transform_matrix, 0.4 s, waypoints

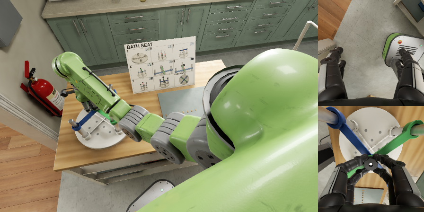R 593 -65 1016, 0 0 -100, 93 -36 0, 9, tips 19 -13 145, 18 12 146, -18 11 146, -18 -12 146. L 174 461 735, 0 0 -100, 14 -99 0, 126, tips 18 74 147, 18 -74 147, -18 -74 147, -18 74 147. Base. Head -40 57. Camera 86 -44 1638, 41 -35 -84, -64 -76 0
right matrix: 0.365 0.931 0.001 0.593 0.931 -0.365 0.003 -0.065 0.004 0.000 -1.000 1.016; gripper: 0.009; thumb: 0.019 -0.013 0.145; index: 0.018 0.012 0.146; middle: -0.018 0.011 0.146; ring: -0.018 -0.012 0.146
left matrix: 0.991 0.136 -0.003 0.174 0.136 -0.991 0.001 0.461 -0.002 -0.002 -1.000 0.735; gripper: 0.126; thumb: 0.018 0.074 0.147; index: 0.018 -0.074 0.147; middle: -0.018 -0.074 0.147; ring: -0.018 0.074 0.147
base: 0.000 0.000 0.000
head: -0.700 1.001

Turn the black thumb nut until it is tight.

right matrix: 0.620 0.785 -0.001 0.593 0.785 -0.620 0.002 -0.064 0.001 -0.002 -1.000 1.017; gripper: 0.000; thumb: 0.018 -0.007 0.143; index: 0.018 0.000 0.141; middle: -0.018 -0.001 0.141; ring: -0.018 0.001 0.141
left matrix: 0.991 0.136 -0.002 0.174 0.136 -0.991 0.002 0.461 -0.001 -0.003 -1.000 0.735
